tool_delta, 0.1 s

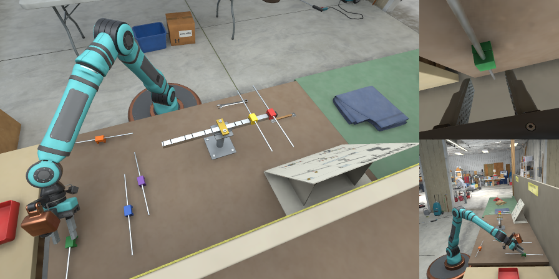R -460 733 60, 20 60 -77, 97 0 25, 43. Camera 788, 2 85 52, 100 -3 0

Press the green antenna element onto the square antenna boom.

R500499502500500500500
